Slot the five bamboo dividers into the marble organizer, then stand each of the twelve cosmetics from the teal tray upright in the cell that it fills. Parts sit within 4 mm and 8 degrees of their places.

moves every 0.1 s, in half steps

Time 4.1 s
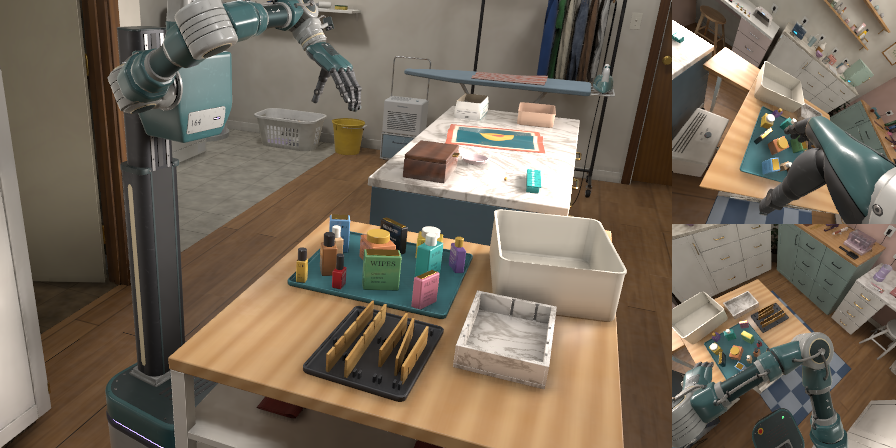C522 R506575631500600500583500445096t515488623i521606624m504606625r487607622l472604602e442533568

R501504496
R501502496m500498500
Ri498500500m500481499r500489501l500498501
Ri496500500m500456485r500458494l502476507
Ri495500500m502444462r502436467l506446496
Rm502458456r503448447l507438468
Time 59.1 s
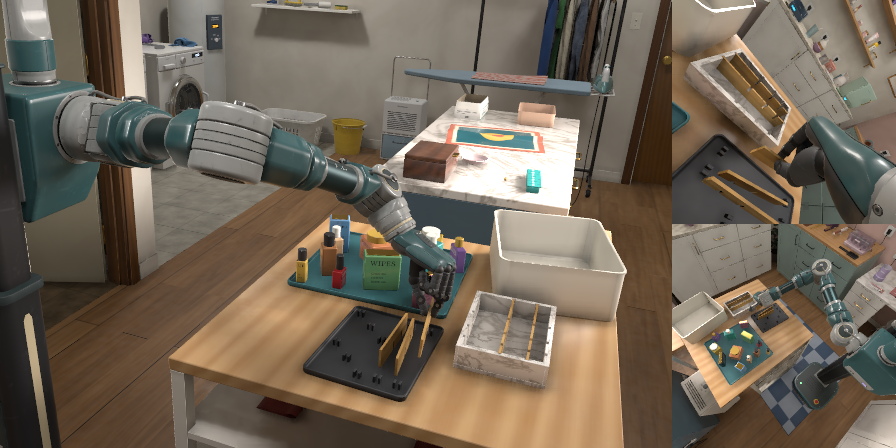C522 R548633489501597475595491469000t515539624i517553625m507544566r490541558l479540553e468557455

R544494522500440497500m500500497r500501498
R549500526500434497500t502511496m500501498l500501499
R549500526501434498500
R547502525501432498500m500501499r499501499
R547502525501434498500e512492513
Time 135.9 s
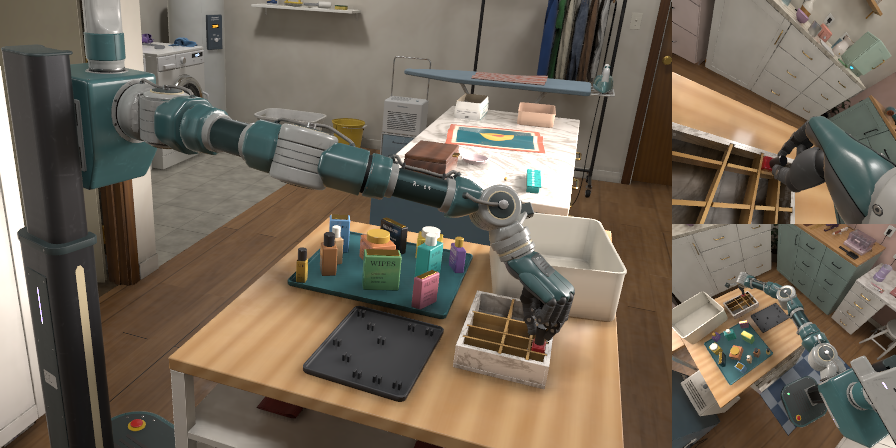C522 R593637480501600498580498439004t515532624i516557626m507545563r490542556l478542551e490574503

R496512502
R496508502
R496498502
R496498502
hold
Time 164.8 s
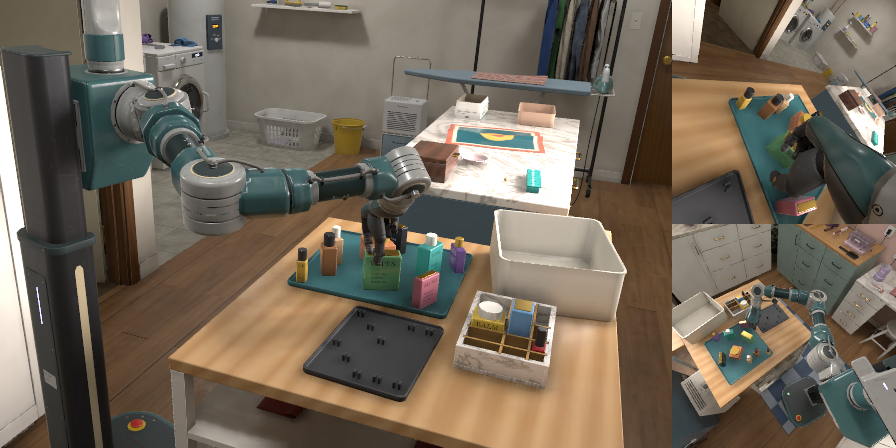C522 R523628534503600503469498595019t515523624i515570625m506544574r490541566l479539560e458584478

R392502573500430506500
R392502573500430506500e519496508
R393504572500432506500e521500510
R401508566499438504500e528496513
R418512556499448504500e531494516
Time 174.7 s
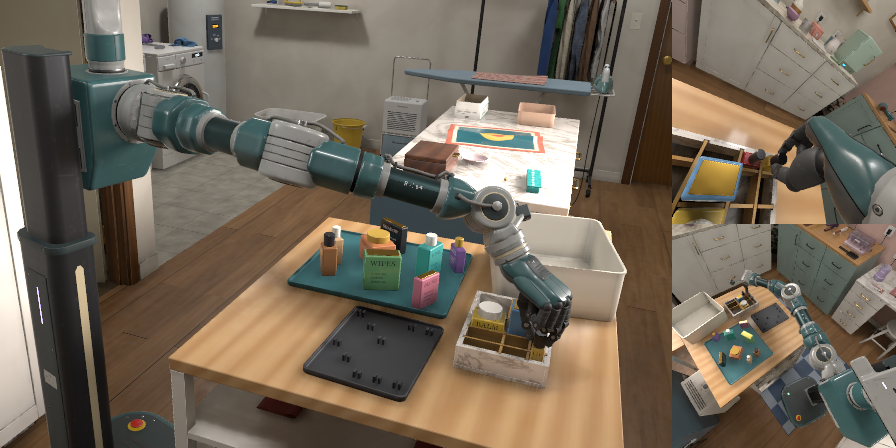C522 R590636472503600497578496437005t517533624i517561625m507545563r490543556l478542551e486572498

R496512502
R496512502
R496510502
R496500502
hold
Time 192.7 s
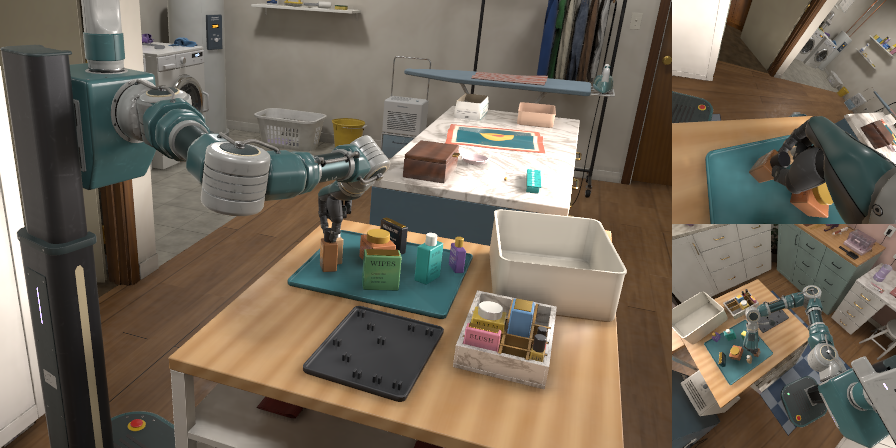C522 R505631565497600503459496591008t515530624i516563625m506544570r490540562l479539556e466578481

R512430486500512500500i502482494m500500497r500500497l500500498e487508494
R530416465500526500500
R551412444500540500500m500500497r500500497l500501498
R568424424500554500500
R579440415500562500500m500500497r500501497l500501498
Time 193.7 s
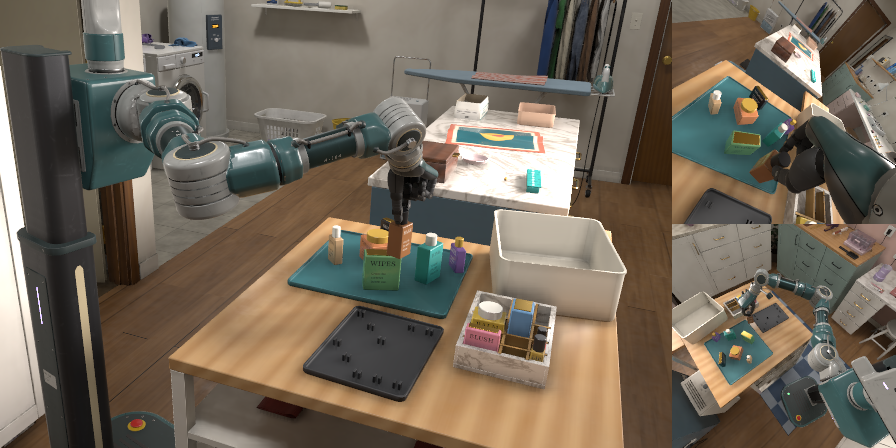C522 R540606528500600505549496587008t515531624i515563625m507545563r490541556l478541551e454577476

R586504413498566499500r500502499
R586502413498566499500
R586502413498566499500
R586502413498566499500
R587502414498566499500
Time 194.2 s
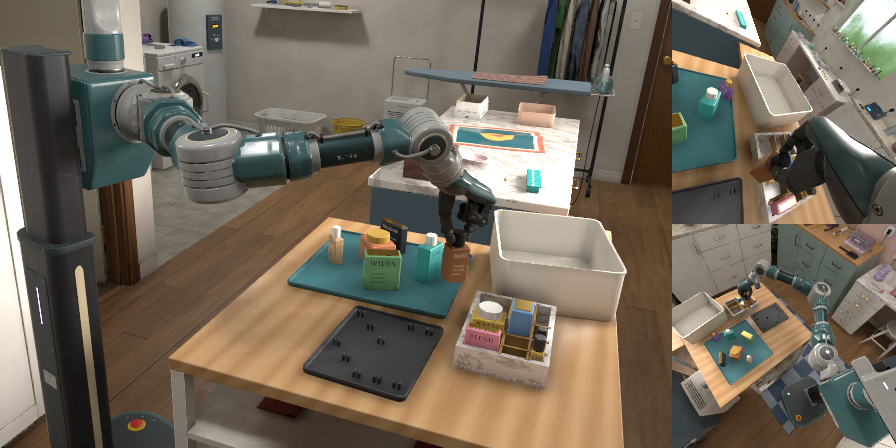C522 R562607505502600504589496545008t515531624i515563625m507545562r490543556l478541551e458571477

R587500414497566500500
R586502415496566499500e562486535
R576506423497560497500e562492538
R566510435497550497500e560498541
R544516458497534500500
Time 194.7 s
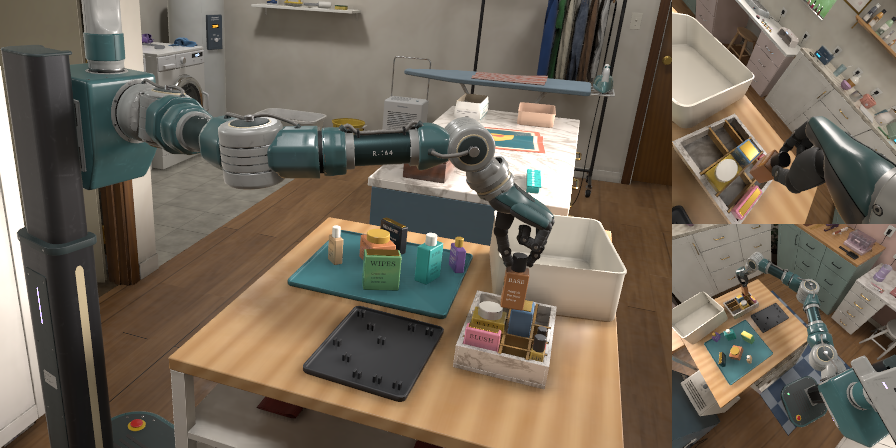C522 R582608484503600502600497495008t515531624i515563625m507545562r490543556l478541551e472568485

R524518478498520499500
R508514494
hold
hold
R497500503497500500500
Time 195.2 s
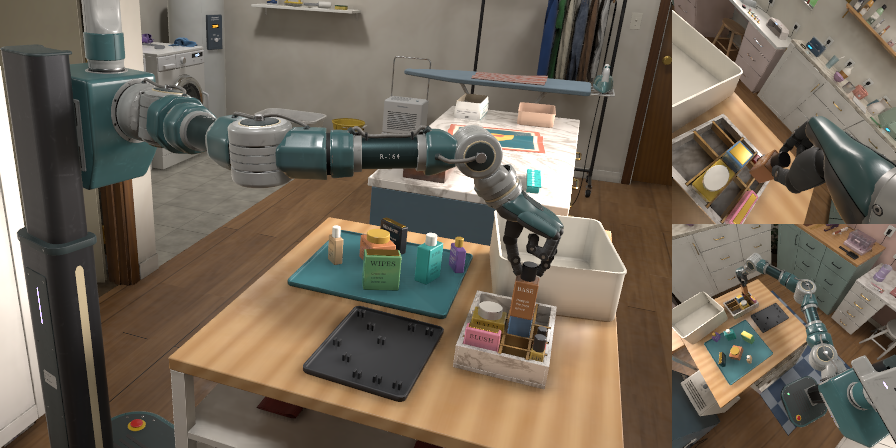C522 R584610483504600502599496489008t515531624i515563625m507545562r490543556l478541551e475568487

hold
hold
hold
hold
R498504509
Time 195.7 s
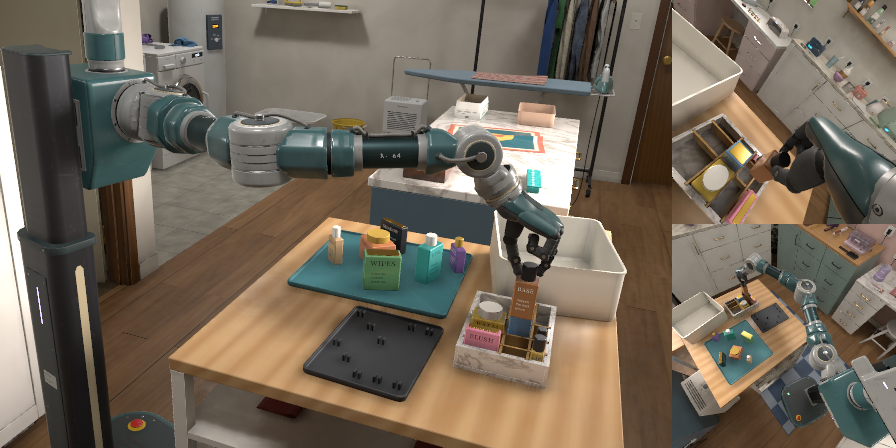C522 R584610483504600501599496489008t515531624i515563625m507545562r490543556l478541551e475568488

R500510513500502497500
R498516511
R496524505
R496540502
R497552500
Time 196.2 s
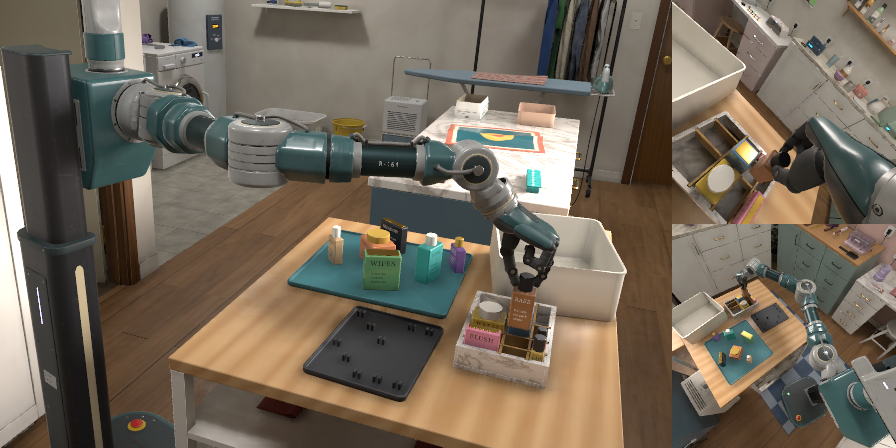C522 R585617484505600501599495488008t515531624i515563625m507545562r490543556l478541551e474569487

R499546502
R499532502
hold
R496504502
hold
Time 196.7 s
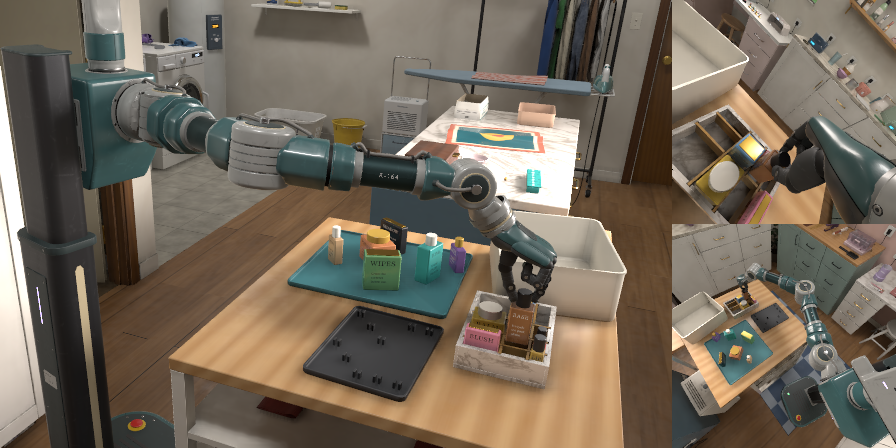C522 R585623484505600501599495488008t515531624i515563625m507545562r490543556l478541551e475569487

hold
hold
R496504502497500500500
R496510502497498500500
R497512503
R497512503
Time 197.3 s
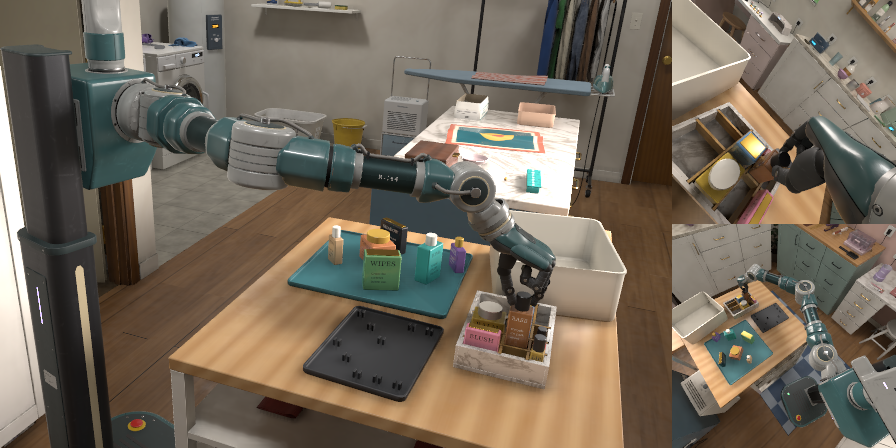C522 R585625484505600500599495489008t515531624i515563625m507545562r490543556l478541551e475570487

R497512503
R496512502
R497510500
R499510502
R497512503
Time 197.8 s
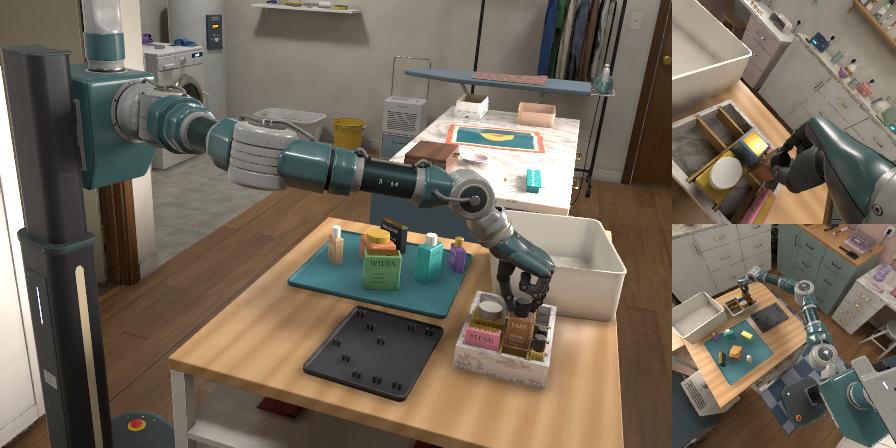C522 R585628484505600500599495489008t515531624i515563625m507545562r490543556l478541551e475570488

R497512503
R497512503
R497512503
R496512502
R496512502
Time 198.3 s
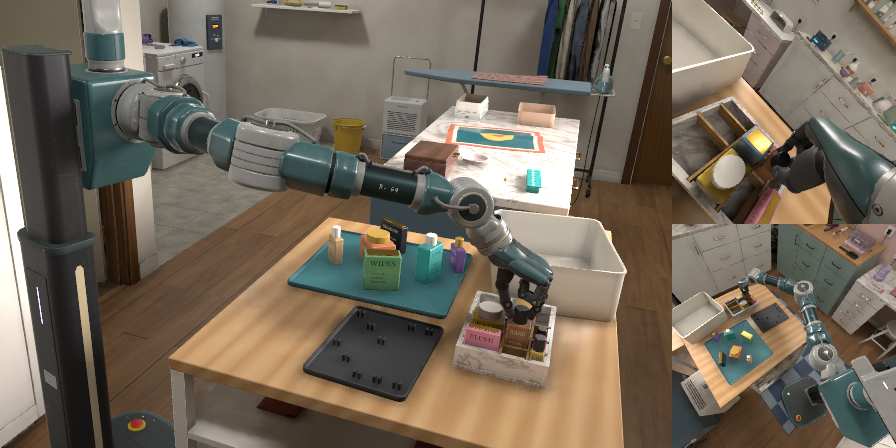C522 R585631484505600500599495489008t515531624i515563625m507545562r490543556l478541551e475570488

R497510503
R497512503
R496512502
R497512500
R497500503
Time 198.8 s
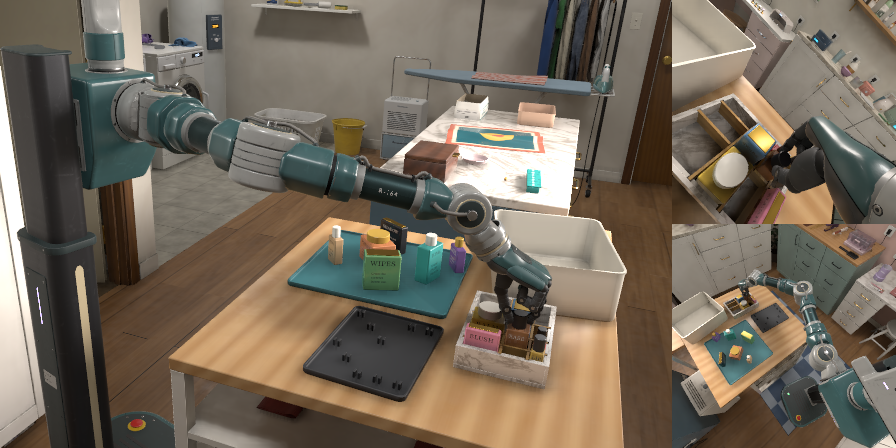C522 R585633484505600500599495489008t515531624i515563625m507545562r490543556l478541551e476571488

hold
R497500500
hold
hold
Rt501518494i503481493
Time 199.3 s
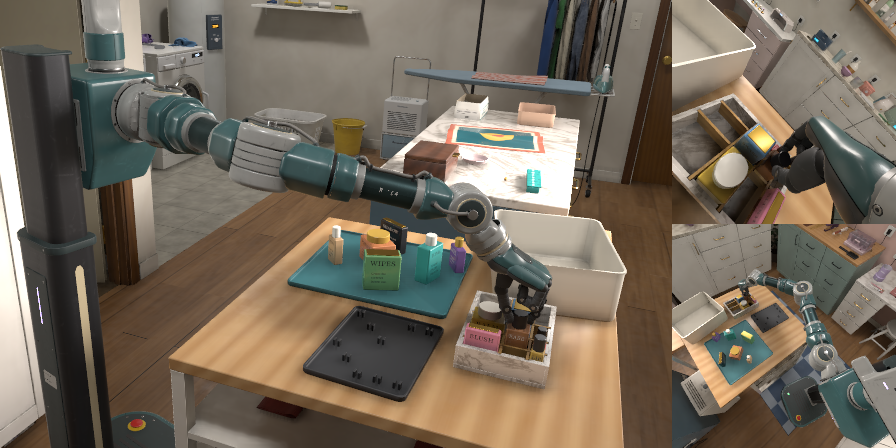C522 R585633484505600500599495489008t515531624i515563625m507545562r490543556l478541551e476571488

Rt501514496i503485495
Rt500505499i501495499
Rt500499500i500501500
Rt500499500i499502500
Rt500499500i499502500
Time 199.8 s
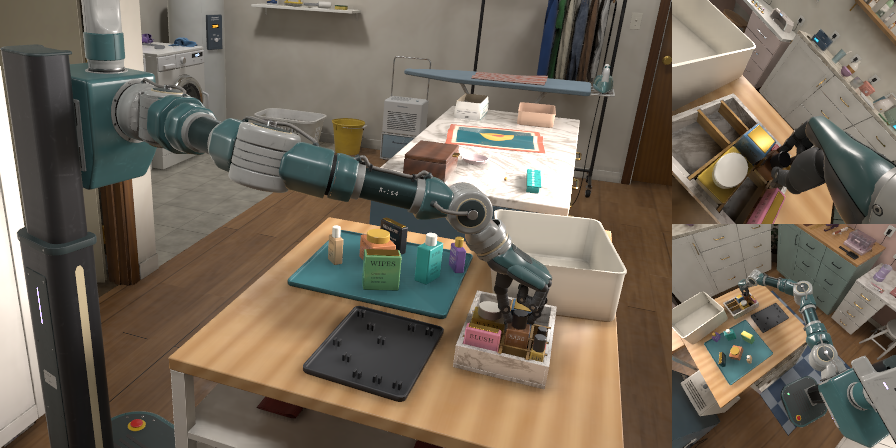C522 R585633484505600500599495489011t515529625i515565626m507545562r490543556l478541551e476571488

Rt501498500i500502500
Rt500495500i500504500m500500502r500499501l500499501
Rr500499502l501498503
Rm500498507r500498506l501498505
Rt500499500m500498508r500499504
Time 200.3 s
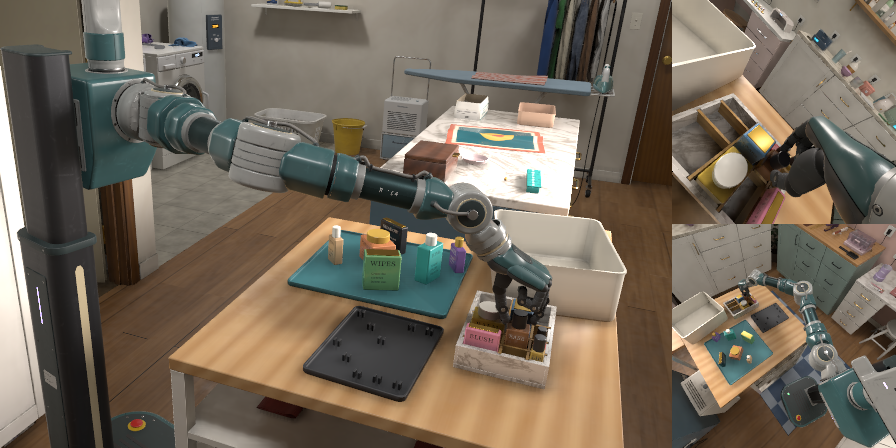C522 R585633484505600500599495489018t515524624i515570626m507544567r490541560l479539555e476571488

Rm500499508r500497504
R497490503r500498503l500500502
R497476503r500499503
R495456503m499500502r500500502l500500502
R492444509500496500500r500500502l500500502
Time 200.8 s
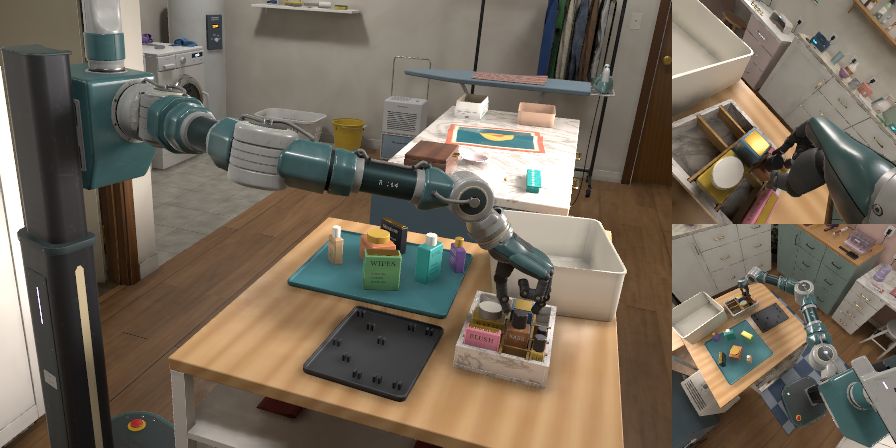C522 R584626484505600500599495489018t515524625i515570626m506543574r490539564l479539558e475570488

R477448527500488500500r500500502
R461464548500478500500r500501501l500500502
R442480571500468500500r500501501
R430494588502460501500
R425500596502456501500
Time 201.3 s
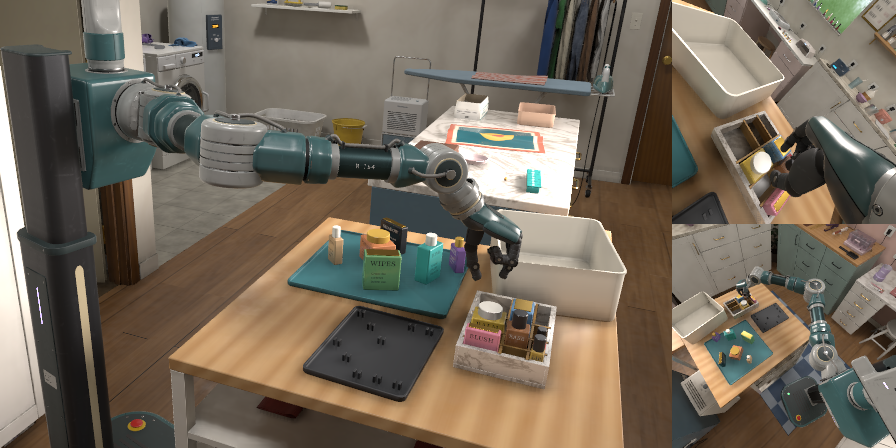C522 R572620500505600501599495515018t515524625i515570626m506543574r490540566l478539560e465567481

R422502600502454501500
R422502600502452501500e463514482
R422502600502452501500e472514487
R424504601502454501500e479514490
R423504602502454501500e487512494
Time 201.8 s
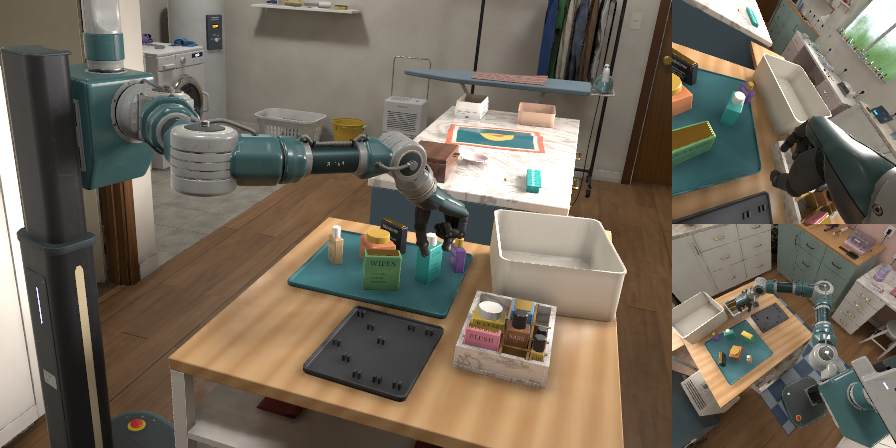C522 R552619525504600503584495554018t515524625i515570626m506543574r490540566l478539560e455569476

R424502601500454500500e494508498
R422502600499454502500e498512499
R422502600500454503500e504514501
R424502601502452501500
R424502601502452501500
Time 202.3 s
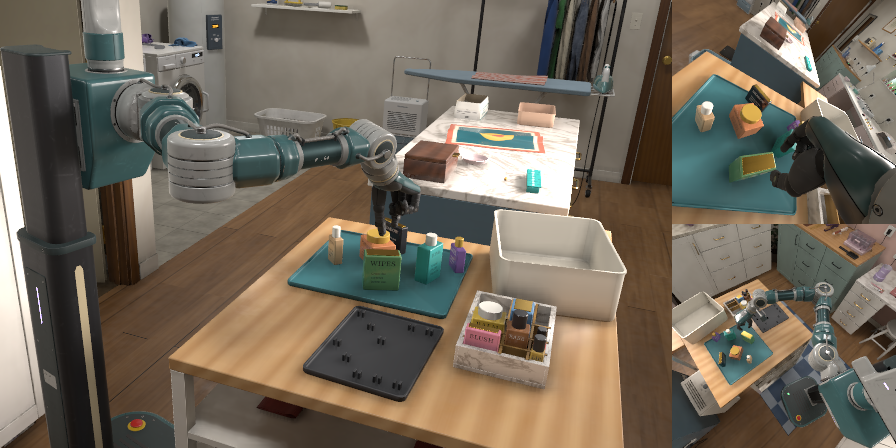C522 R534619548503600503559496581018t515524625i515570626m506543574r490540566l478539560e454571476

R423504602502454501500
R423510602502454501500
R424518598502454501500
R433530587502460501500
R443542575500466500500e544508522
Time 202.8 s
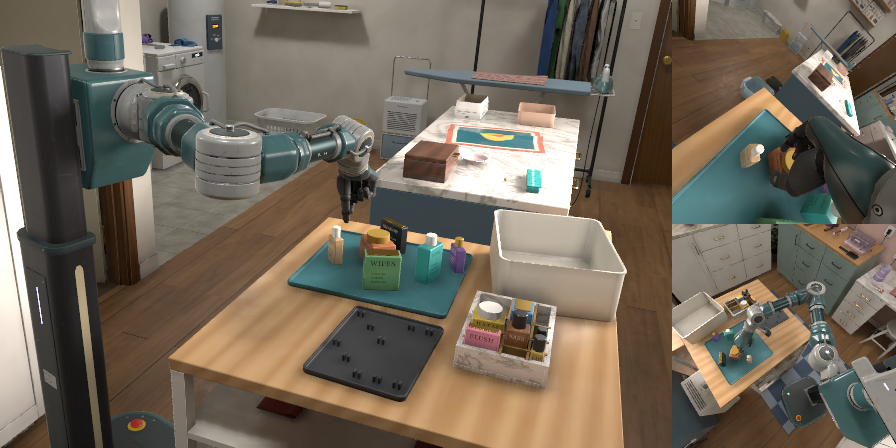C522 R513624575500600504520496598018t515524625i515570626m506543574r490540566l478539560e463571480

R461538551500476500500
R477526527500488500500
R489514509500496500500
R495506503
hold
hold
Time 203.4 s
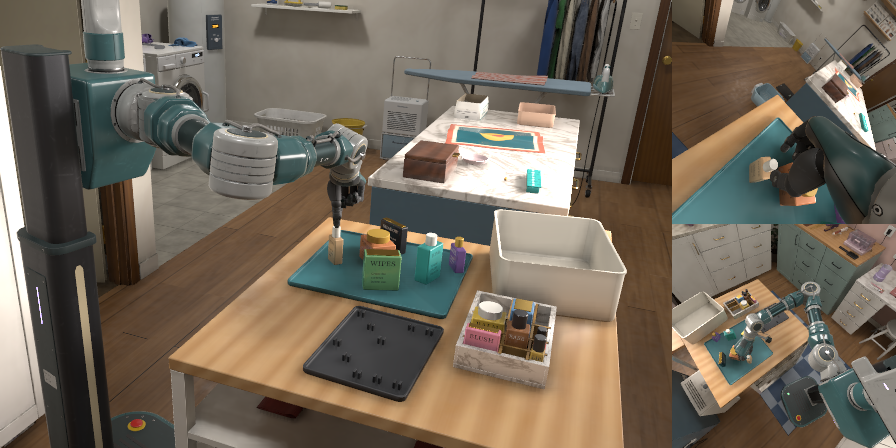C522 R509629580500600504511496599018t515524625i515570626m506543574r490540566l478539560e468572483

R496510499502500501500
R493520499
R493532499
R496536502500498500500
R497528500
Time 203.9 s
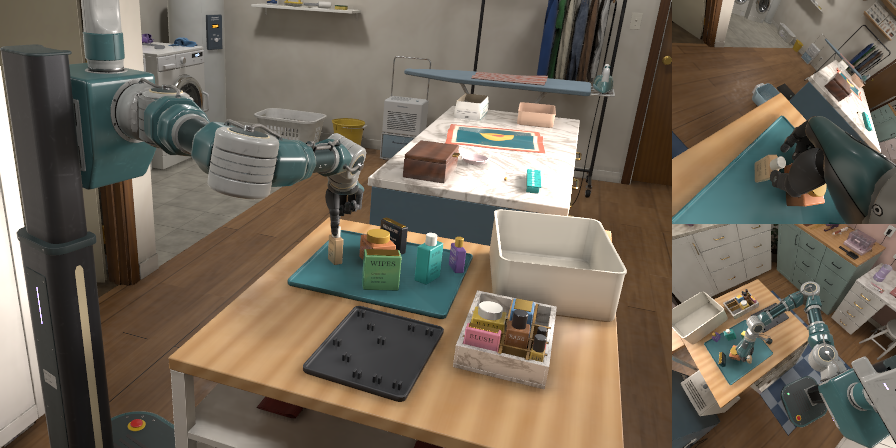C522 R508634580499600505510495599018t515524625i515570626m506543574r490540566l478539560e469572483

R499516502t500503500i500496500
Rt500506500i500494500
Ri500494500
Rt500505500i500494500
Rt500504500i500494500
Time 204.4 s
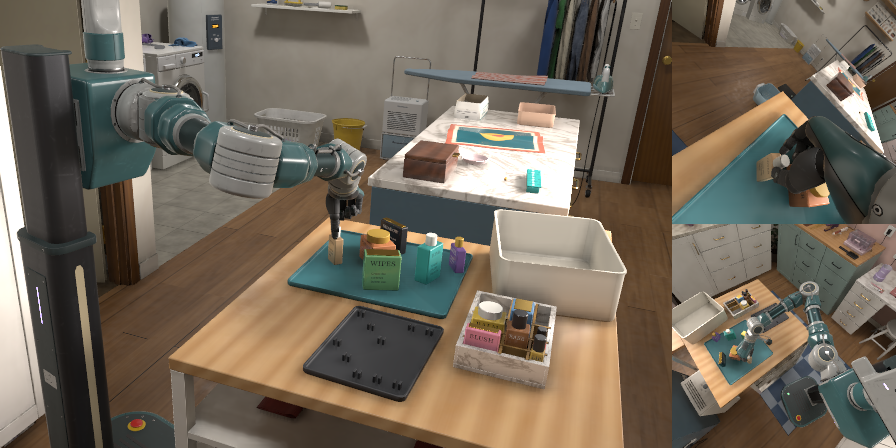C522 R508636580499600505510495599009t515529625i515564626m506543574r490540566l478539560e469572484

Rt500504500i500494500
Rt500505500i501493500
Rt500504499i501495499
Rt501511497i502489496m500500498r500500498l501500498
Rt502518493i503483492m501500497r500500497
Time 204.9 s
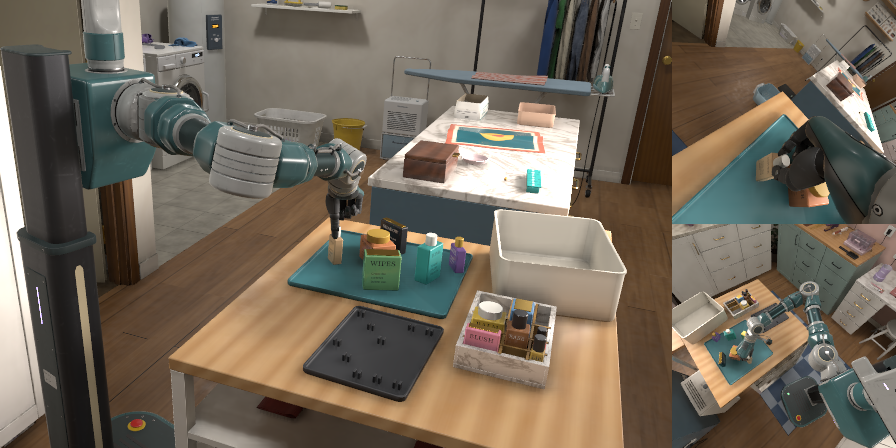C522 R508636580499600505510495599005t515531625i516559626m506543574r490540566l478539560e469572484

R497500500t502520493i503482493l501500497
R497490500t502521493i503481493m500500497r500500497l501500497
R498476499500502500500t502520493m500500497r500500497
R502452494500506500500m500500497r500500497l500500498
R509430484499510502500m500500497r500500497l500500498e478506486
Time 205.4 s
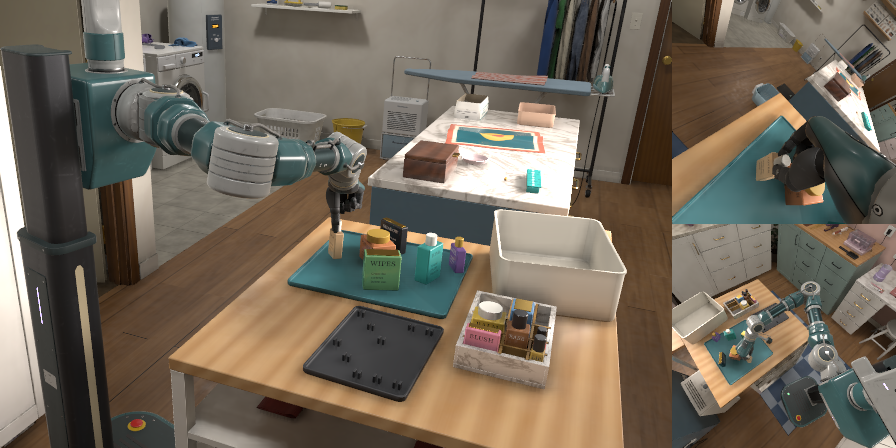C522 R508631579500600505512495599003t515533624i516559626m507543569r490540561l479539555e468571483

R525416461499524502500e464508477
R543412437500542500500m500500497r500501497l500501498
R557420415500556500500
R562432403500562500500m500500497l500501498
R566456399499566502500e453486481
